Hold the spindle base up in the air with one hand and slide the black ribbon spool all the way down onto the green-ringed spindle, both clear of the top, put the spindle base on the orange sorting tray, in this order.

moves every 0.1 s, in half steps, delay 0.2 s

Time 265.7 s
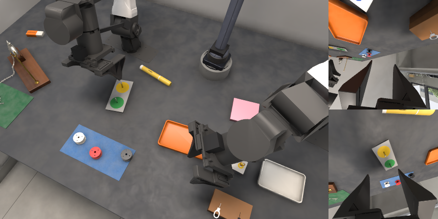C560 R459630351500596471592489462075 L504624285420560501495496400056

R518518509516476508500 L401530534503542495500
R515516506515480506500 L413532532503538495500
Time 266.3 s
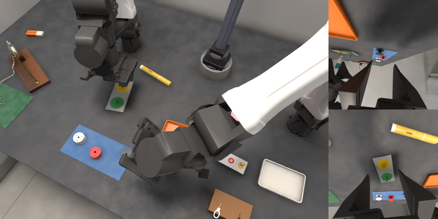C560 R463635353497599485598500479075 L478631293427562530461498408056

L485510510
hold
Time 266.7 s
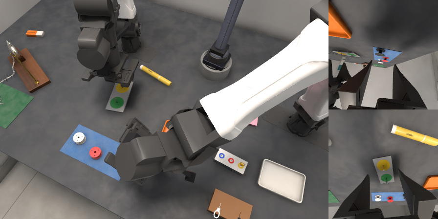C560 R463635354497599486598500479075 L475632294430563534456499410056

R501510503 L495512513503502502500
R501520505503500499500 L490518520505502503500
R502532508505500499500 L488528528507502504500
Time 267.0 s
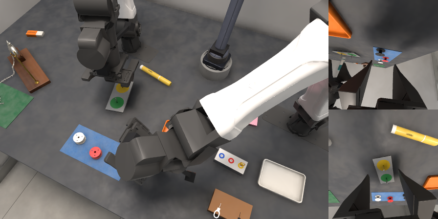C560 R463635353497599486598500479075 L474632294429562534456499410056

R504538509 L489534531508502502500
R504538509 L491538527506502501500
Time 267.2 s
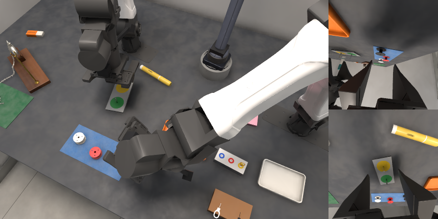C560 R463637354498599487598499479075 L473634296428560535456499410056

R502534508503500499500 L490538520
R504532505 L494536515
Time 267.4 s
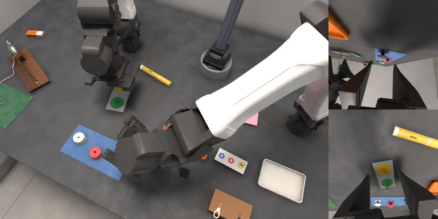C560 R464641355498599487598500479075 L471636298427559536456500410056

R502528504 L496532511
R502522504 L498530508
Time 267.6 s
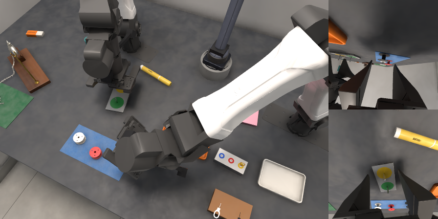C560 R464644355498599488598500479075 L470639299427558536455500411056

R501518503 L498526508
L501522505
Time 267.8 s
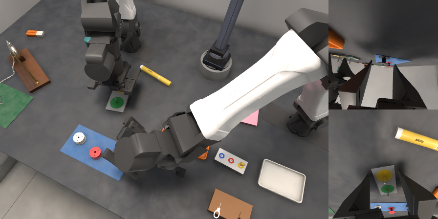C560 R464646355498599488598500479075 L470640300427558536455500411056

R502508504
R502506504
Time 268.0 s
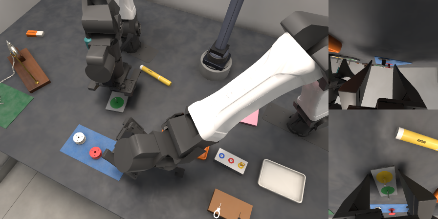C560 R464647355498599488598500479075 L470641300427558537455500411056

hold
R502506504501500498480 L502514504501500498471
hold
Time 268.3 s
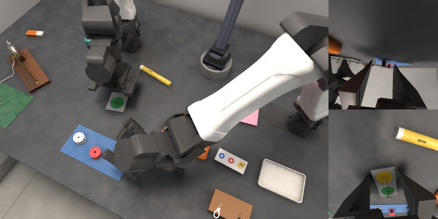C560 R464647355498599488598500479075 L470641300427558537455500411056

R502506504
hold
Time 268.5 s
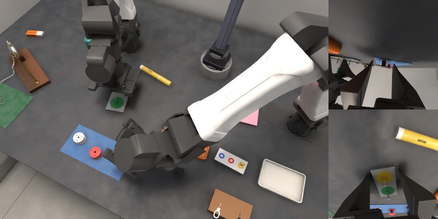C560 R464646355498599488598500479063 L470642300427558537455500411030

R502506504501500498497
hold
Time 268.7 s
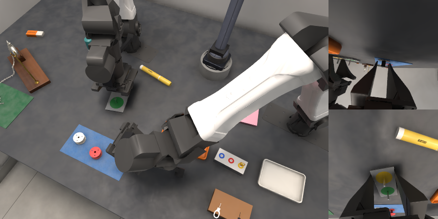C560 R464646355498599488598500479056 L470642300427558537455500411029

R502506504501500498508
hold
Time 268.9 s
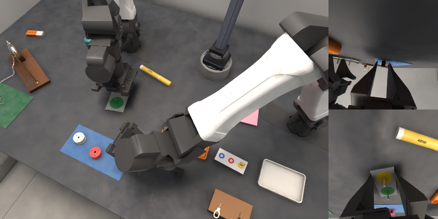C560 R464646355498599488598500479056 L470642300427558537455500411029

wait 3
R501496498497500501500
R499484495492500502500
R497472489486500503500
R499462483482500503500
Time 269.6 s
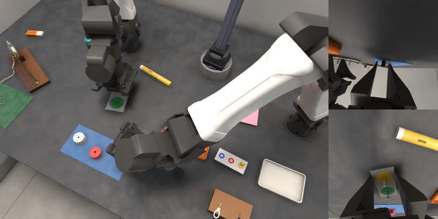C560 R463646355497599487598500479056 L470642300427558537455500411029

R498458480479500504500
R498456476476502504500
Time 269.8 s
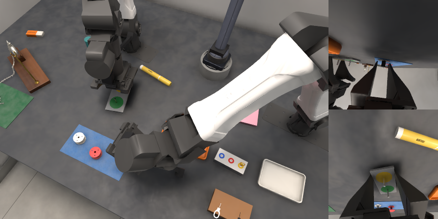C560 R463644355497599483598500479056 L470642300427558537455500411029

R498456473476502504500
R496456472478500506500
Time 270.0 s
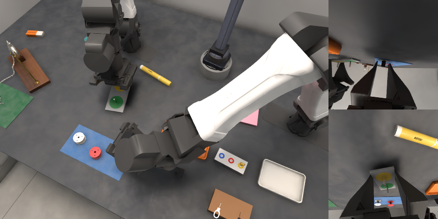C560 R463641354496597478598499479056 L470642300427558537455500411029

R496458472481500505500
R496464472482500503500
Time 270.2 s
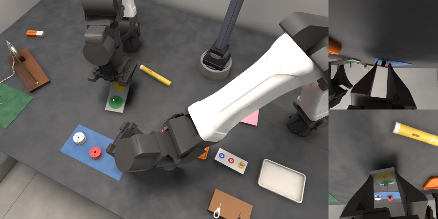C560 R463638353495596473598500479056 L470642300427558537455500411029

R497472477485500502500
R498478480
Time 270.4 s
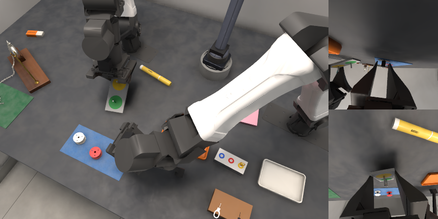C560 R463636352494595471598500479056 L470642300427558537455500411029

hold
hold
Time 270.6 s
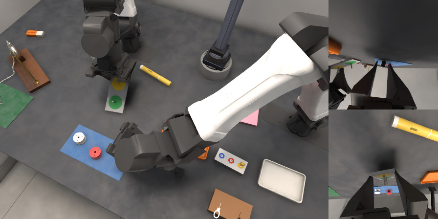C560 R463635352494595469598500479056 L470642300427558537455500411029

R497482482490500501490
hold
